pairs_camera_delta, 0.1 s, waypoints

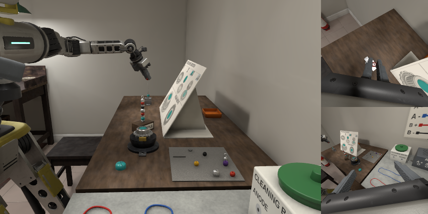R -199 -46 285, 71 21 68, 67 12 -74, 110. L -73 -171 1310, 41 70 59, 68 19 -71, 13. Base. Camera 346, 0 -96 -27

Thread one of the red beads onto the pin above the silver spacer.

R: position x=+0 y=+0 z=+0 | L: position x=+2 y=+8 z=+9 rotation rx=+0.5 ry=-0.6 rz=-0.2 grip=-5 | base forward=+0 left=+0 turn_left=+0.0
